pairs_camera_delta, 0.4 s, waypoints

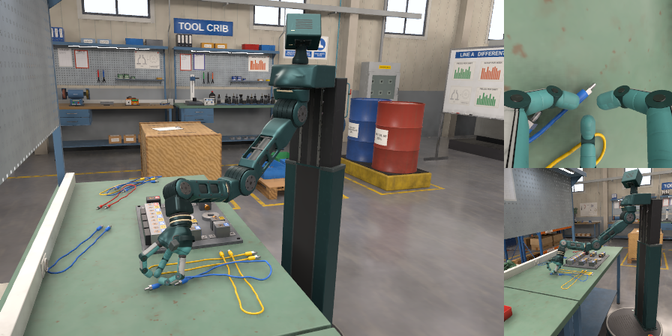R -260 297 1024, -48 87 -8, -81 -41 42, 25, tips 0 -21 137, 18 10 136, -18 11 137. Base. Camera 1414, 2 -97 -24

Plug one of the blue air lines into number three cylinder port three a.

position x=-7 y=+18 z=-5 rotation rx=-0.5 ry=-0.5 rz=-0.3 grip=+1 thumb thumb_x=+0 thumb_y=-1 thumb_z=+0 index index_x=+1 index_y=+0 index_z=+0 middle middle_x=+0 middle_y=+0 middle_z=+0 | base forward=+0 left=+0 turn_left=+0.0
